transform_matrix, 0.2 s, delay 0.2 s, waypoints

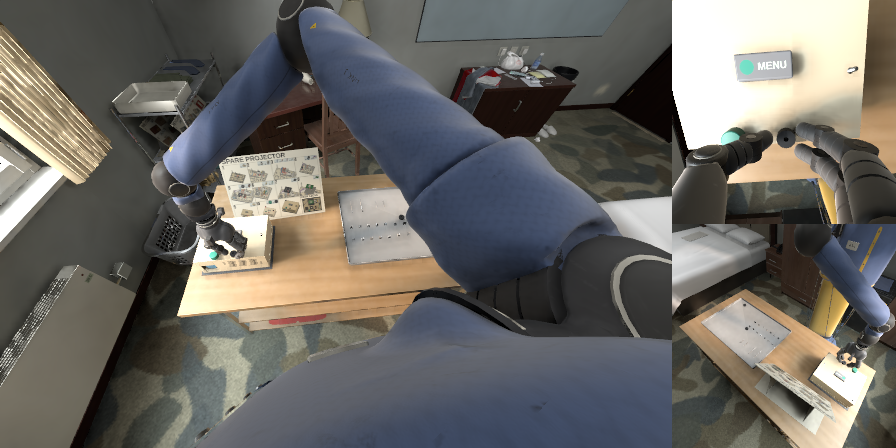R 664 133 927, 0 0 -100, -45 -89 0, 28, tips 0 -26 177, 15 25 178, -15 25 178. Base. Head -26 53. Camera 125 -35 1644, 54 -26 -80, -43 -90 0
matrix: 0.891 -0.455 0.000 0.664 -0.455 -0.891 -0.002 0.133 0.001 0.002 -1.000 0.927; gripper: 0.028; thumb: 0.000 -0.026 0.177; index: 0.015 0.025 0.178; middle: -0.015 0.025 0.178
base: 0.000 0.000 0.000
head: -0.446 0.920

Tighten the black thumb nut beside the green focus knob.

matrix: 0.928 0.374 -0.001 0.662 0.374 -0.928 -0.001 0.134 -0.001 0.000 -1.000 0.927; gripper: 0.029
head: -0.441 0.919
